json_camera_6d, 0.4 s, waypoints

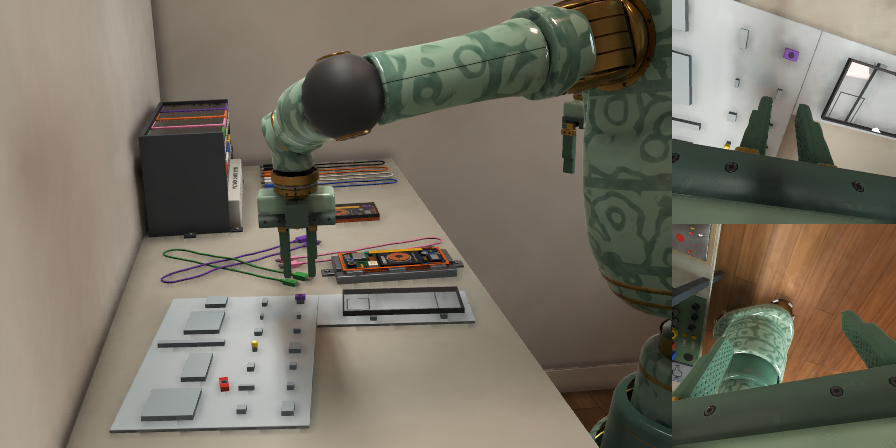R 486 -122 1606, 4 95 30, 76 -22 61, 110. L -54 66 1244, 3 95 31, 100 -5 4, 25. Base. Camera 1285, -3 -95 -31
{"right": {"position": [0.486, -0.122, 1.606], "rotation": [-0.648, -0.203, 0.734, 0.760, -0.224, 0.610], "gripper": 0.110}, "left": {"position": [-0.054, 0.066, 1.244], "rotation": [-0.048, -0.311, 0.949, 0.998, -0.046, 0.036], "gripper": 0.025}, "base": [0.000, 0.000, 0.000]}

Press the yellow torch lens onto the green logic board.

{"right": {"position": [0.486, -0.122, 1.606], "rotation": [-0.648, -0.203, 0.734, 0.760, -0.225, 0.610], "gripper": 0.110}, "left": {"position": [-0.110, 0.123, 1.147], "rotation": [-0.005, -0.310, 0.951, 1.000, -0.031, -0.005], "gripper": 0.025}, "base": [0.000, 0.000, 0.000]}
